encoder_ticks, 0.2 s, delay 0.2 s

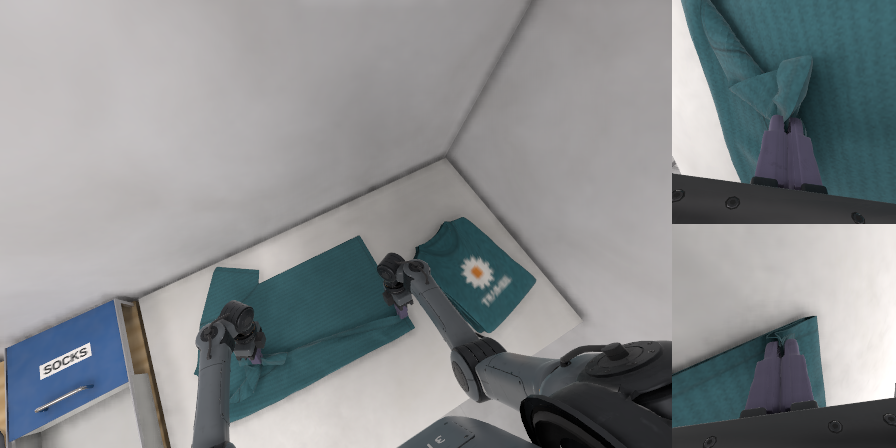R joints -2 2 11 62 -39 -97 -61, 217 -280 30, -59 0 -81, -81 0 59, 4. L joints 11 1 -7 53 -45 -94 -65, 310 198 49, -49 15 -86, 75 -42 -50, 4. Torso joints 698. Base. Head -27 65. Camera 213 -28 1008, 37 -19 -91, -46 -89 0
2021,2074,2174,2748,1604,947,1349,4,2168,2061,1963,2646,1533,976,1306,4,698,0,0,2048,1736,2792

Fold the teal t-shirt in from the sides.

1965,2057,2198,2850,1578,940,1354,0,2052,2018,2055,2861,1479,865,1346,0,698,0,0,2048,1736,2792
